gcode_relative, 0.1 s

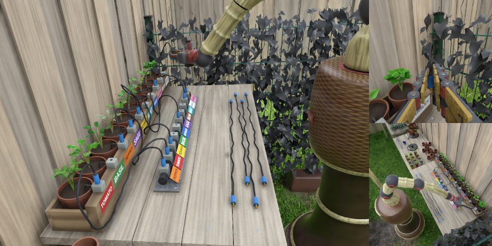R 773 -469 205, 59 -80 -13, -80 -60 2, 12. Base. Camera 524 1026 579, 13 -88 -45, -99 -11 -7

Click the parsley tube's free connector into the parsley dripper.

G91 G1 X8.3 Y-2.4 Z-10.3 A-0.6 B-0.2 C0.2 S0.0
